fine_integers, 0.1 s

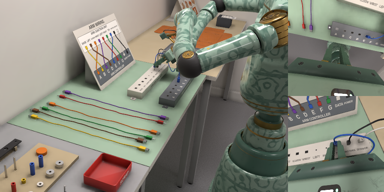R 589 -113 73, 72 0 -70, 0 -100 0, 11. L 407 136 180, -2 0 -100, -1 -100 0, 23. Base. Camera 86 1488 729, 29 -84 -45, -93 -36 7
58895,-11331,7348,28900,8,12250,1085,40659,13639,17976,31396,-131,-245,2284,0,0,0

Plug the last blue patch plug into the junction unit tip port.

58887,-11301,6772,28904,17,12252,0,40661,13643,17972,31397,-131,-245,2284,-2,-7,0
